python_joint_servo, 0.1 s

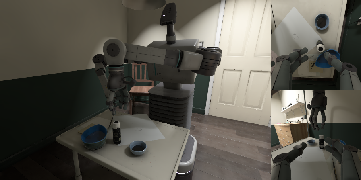R joints 95 72 -119 122 -85 -37 -119, 567 -131 124, 77 64 0, 64 -77 0, 49, tips 0 -34 146, 12 32 146, -12 32 146. L joints 106 3 -79 68 83 -99 -117, 707 -45 154, -1 1 -100, 100 -2 -1, 42, tips 0 30 146, 12 -29 147, -12 -28 146. Torso joints 110. Camera 1128 276 380, -84 -48 -27, -49 87 -1
right.servo_j([1.655, 1.265, -2.071, 2.130, -1.483, -0.639, -2.070])
right.gripper.move(0.049)
right.move_thumb(0.000, -0.034, 0.146)
right.move_index(0.012, 0.032, 0.146)
right.move_middle(-0.012, 0.032, 0.146)
left.servo_j([1.844, 0.049, -1.380, 1.180, 1.455, -1.734, -2.043])
left.gripper.move(0.042)
left.move_thumb(0.000, 0.030, 0.146)
left.move_index(0.012, -0.029, 0.147)
left.move_middle(-0.012, -0.028, 0.146)
torso.move(0.110)

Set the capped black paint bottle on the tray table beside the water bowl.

right.gripper.move(0.050)
right.move_index(0.012, 0.033, 0.146)
left.servo_j([1.865, 0.110, -1.369, 1.330, 1.503, -1.768, -1.949])
